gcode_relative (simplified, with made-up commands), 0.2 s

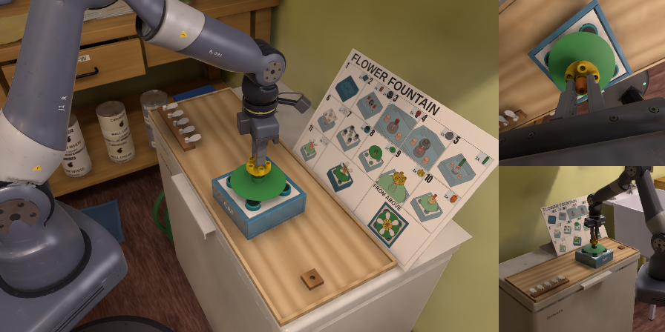R 469 -206 159, 0 0 -100, -67 -74 0, 17. Base. Camera -121 -560 746, 63 40 -67, 54 -84 0

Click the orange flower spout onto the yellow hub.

G91 G1 X-0.4 Y-0.2 Z-3.9 A0.0 B0.0 C0.0 S9.1
